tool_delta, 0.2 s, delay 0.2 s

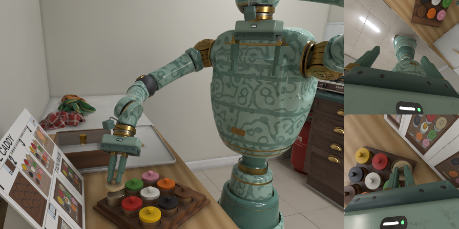R -157 388 689, -12 80 -59, -98 -1 19, 14. L 218 73 720, 0 100 1, -70 -1 71, 110. Base. Camera 1296, 1 27 96, 100 -2 0

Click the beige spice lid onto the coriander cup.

R501489521500500500486 L500500500 B500500500
